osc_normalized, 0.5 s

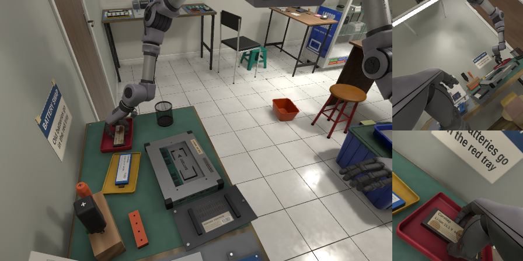R 56 -659 20, -1 0 -100, 8 -100 0, 43, tips 15 18 124, 23 76 125, 5 76 125, -12 43 56, -28 41 51. L 508 104 160, 0 -68 -73, 0 73 -68, 96, tips 15 12 123, 26 -105 124, 5 -106 125, -16 -106 122, -40 -102 103. Base. Camera 827 -393 688, -75 9 -66, 12 99 0

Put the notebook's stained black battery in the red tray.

[0.001, -0.002, 0.010, 0.000, 0.000, 0.000, -0.09, -0.007, -0.095, 0.010, 0.004, 0.074, 0.004, 0.000, 0.074, 0.008, 0.000, 0.000, 0.000, 0.000, 0.000, 0.000, 0.000, 0.000, 0.000, 0.000, 0.000, 0.000, -1.00, 0.000, 0.000, 0.000, 0.000, 0.000, 0.000, 0.000, 0.000, 0.000, 0.000, 0.000, 0.000, 0.000, 0.000, 0.000, 0.000, 0.000, 0.000]
